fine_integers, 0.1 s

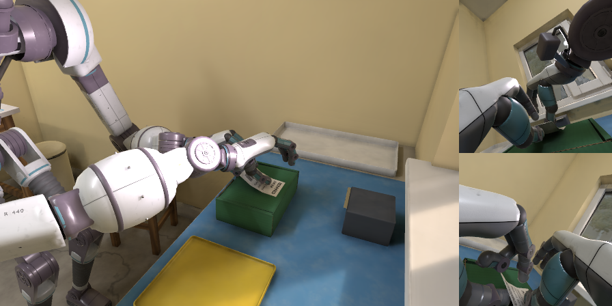R 807 219 119, 40 50 -77, 47 60 64, 58, tips 21 18 153, 30 97 155, 6 97 155. L 733 202 113, 86 2 -50, -49 -23 -84, 6, tips 21 -38 154, 24 -75 155, 9 -54 93. Base. Camera 1018 -507 554, -39 80 -46, 90 44 1
80746,21908,11901,9003,26083,9466,5816,2081,1848,15303,3007,9659,15476,579,9749,15463,73251,20196,11327,-18002,14067,-10165,645,2118,-3784,15372,2390,-7532,15462,851,-5406,9276,0,0,0

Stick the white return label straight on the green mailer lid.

80699,22009,11033,8993,26075,9475,5827,2085,1857,15305,3007,9678,15478,579,9740,15465,73247,20206,11326,-17992,14085,-10182,636,2121,-3797,15377,2382,-7537,15459,849,-5423,9258,-2,11,0
